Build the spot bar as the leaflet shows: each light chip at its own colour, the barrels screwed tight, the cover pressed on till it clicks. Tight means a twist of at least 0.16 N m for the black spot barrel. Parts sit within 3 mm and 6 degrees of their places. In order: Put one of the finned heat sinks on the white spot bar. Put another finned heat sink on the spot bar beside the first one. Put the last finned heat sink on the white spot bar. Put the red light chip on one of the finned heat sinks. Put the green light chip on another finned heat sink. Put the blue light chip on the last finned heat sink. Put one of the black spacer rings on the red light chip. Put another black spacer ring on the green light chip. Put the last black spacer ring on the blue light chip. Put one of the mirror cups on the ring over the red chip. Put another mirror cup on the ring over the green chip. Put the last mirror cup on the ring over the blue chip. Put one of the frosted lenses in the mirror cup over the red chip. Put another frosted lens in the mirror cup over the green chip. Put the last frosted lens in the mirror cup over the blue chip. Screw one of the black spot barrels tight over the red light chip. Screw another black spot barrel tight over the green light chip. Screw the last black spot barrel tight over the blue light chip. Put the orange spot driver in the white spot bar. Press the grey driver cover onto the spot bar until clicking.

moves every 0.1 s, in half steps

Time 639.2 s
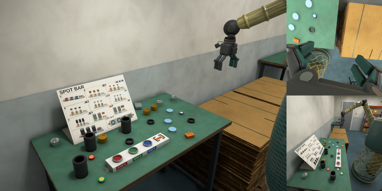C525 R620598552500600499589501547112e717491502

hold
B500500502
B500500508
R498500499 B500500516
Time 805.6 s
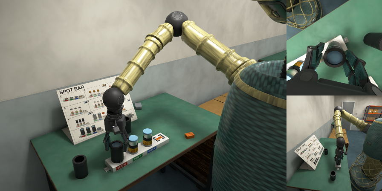C525 R468652440501600500400501501067e538532515

R500500500500398500500
R500502500500400500500e501534520
R498500499500400500500
R500500500501398498500e501530517
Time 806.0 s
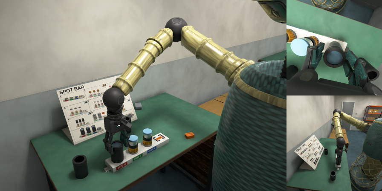C525 R468652440500600500422500438067e538539520

R499500497500398500500
R500502500500398500500e503528514
R500498500500398500500
R500500500501398498500e501524513
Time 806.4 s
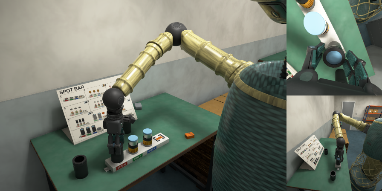C525 R468652440500600500489500401067e539545523

R498500499500408500500
R499500497500422500481e502516508
R503500499500450500500
R500500500500480500500
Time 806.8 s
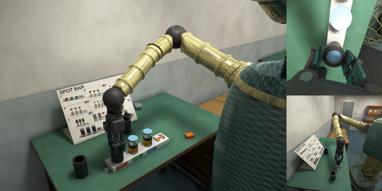C525 R468652440500600500554501416056e539548525

R501500498
hold
R501500498500518500500
R501500498500548500500e499494497
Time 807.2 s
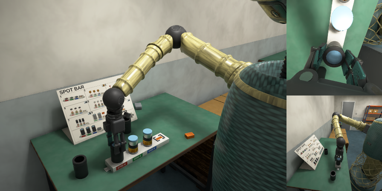C525 R468652440500600501551501414056e539548525

R501500498500574500500
R501500498500590500500e498482492
R501500498500598500500
R503500499500600500500e498478489
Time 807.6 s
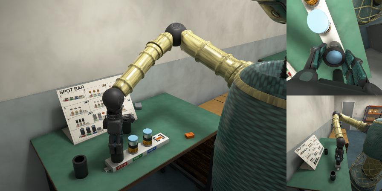C525 R468652440500600501489501401056e539544522

R503500499500602500500
R503500499500602500500e499476487
R503500499500602500500
R503500499499600502500e500474486
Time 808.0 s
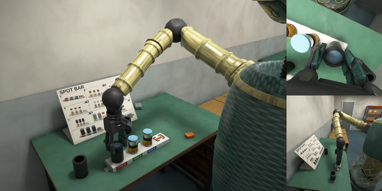C525 R468652440501600500422501437056e538539519

R503500499499602502500e499474483
R503500499499602502500e499472480
R501500498501604503500e499468480
R501500498501604503500
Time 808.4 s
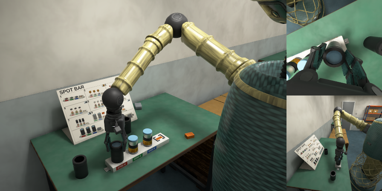C525 R468652440501600500401501511056e538532515

R501500498501606503500e498458470
R501500498502606501500
R501500498502606501500e497458465
R501500498502606501500
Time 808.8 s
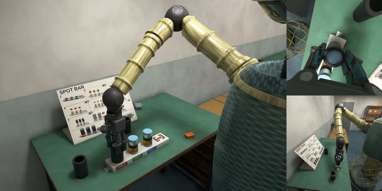C525 R468652440501600499439501579056e537524509

R501500498502608501500e495450453
R501500498502610501500
R501500498502608501500e492448440
R501500498502610501500
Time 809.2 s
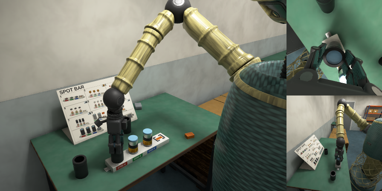C525 R468652440500600499507501600056e536514498

R501498498502612501500e490446424
R499498497500614500500
R499498497500616500500e488450413
R499498497500616500500
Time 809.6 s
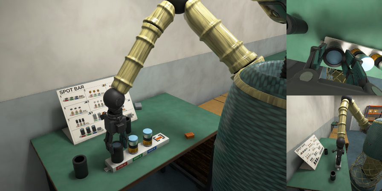C525 R468653440499600499587501550056e533503481

R501498498500616500500e489458404
R501498498503616499500e490464402
R501498498503616499500
R501498498500614500500
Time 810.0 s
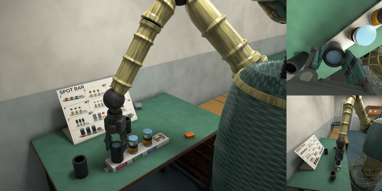C525 R468653440499600500593500463056e531495461

R501498498500602500500e491482420
R501498498501584498500
R502498501500564500500
R501498498502526501500
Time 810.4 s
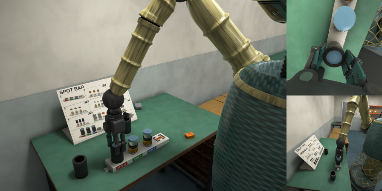C525 R468653440500600500555500417056e529492447

hold
R500498500500506500500
R501498498500506500514
hold
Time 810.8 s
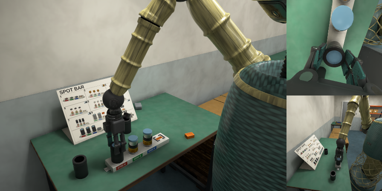C525 R468653440500600501553500415060e529492446

R500498500
hold
R500500500500500500500
R500490500500492500500e509496511
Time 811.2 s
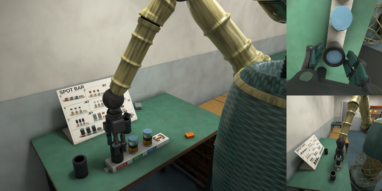C525 R468653440500600501552500414070e529492446

R500472500500482500508e522488522
R495454497500470500500e531480530
R487440494500460500500e535478538
R465446484500450500500e521492540
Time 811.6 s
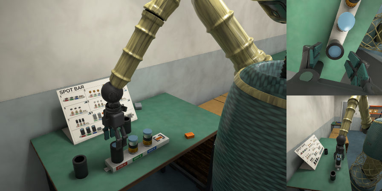C525 R467643440500600501569501428078e535488452

R438460474500444500500e496514538
R417476466500438500500e473534537
R408488461499434497500e455550535
R408500461498434499500e446560531
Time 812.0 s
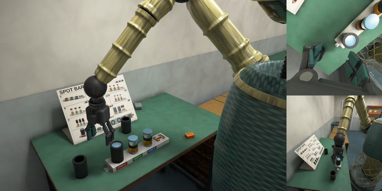C525 R450637433500600500595500468078e531495460

R410512462500434500500e442568526
R418524465500438500500e441572521
R433538470499444502500e445568514
R457542481499458502500e460554510
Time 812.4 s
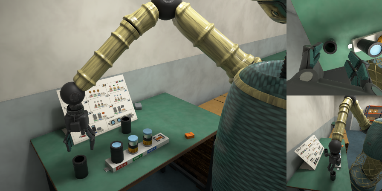C525 R432642426501600500599499514078e518510465

R481536490501470503500e476538508
R495522497501482503500
R501510498
R501502498
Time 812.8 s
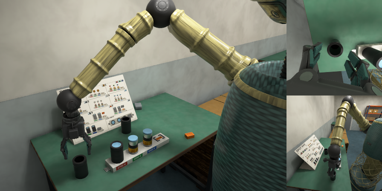C525 R430647424500600500596500529078e514516466

hold
hold
R501510503
R501526506
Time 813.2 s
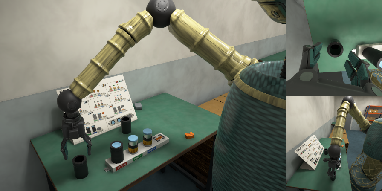C525 R430648424500600500596500529078e514516466

R504542505
R503550502
R500544500
R500530500500500500472e487520501
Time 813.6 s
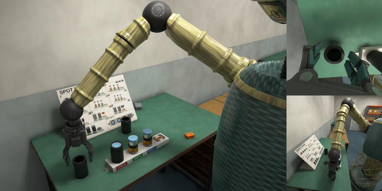C525 R430657425500600500596500529078e511521465

R500516500
hold
hold
hold
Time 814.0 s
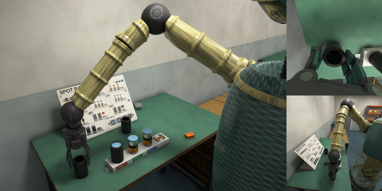C525 R430660425500600500596500529056e510522465

R500490500500496500500
R502474501500492500493
R502458501500470500504
R504444501500438500500e521494548
